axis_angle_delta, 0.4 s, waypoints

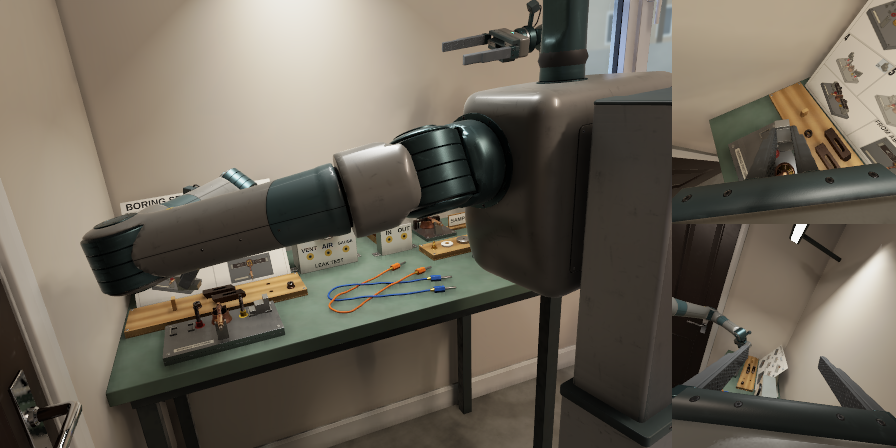R 550 -245 562, 34 94 -7, 91 -30 28, 128. L 603 523 132, 37 48 -79, 85 -52 9, 25. Base. Camera -408 618 546, 85 -41 -32, -46 -88 -10

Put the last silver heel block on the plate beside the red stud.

right position: 0.0 0.0 0.0; rotation: 0.36 -0.93 -0.07 0.1
left position: -2.2 4.0 -3.5; rotation: 0.02 -0.05 1.00 20.9; gripper: 0.0
base: 0.0 0.0 0.0
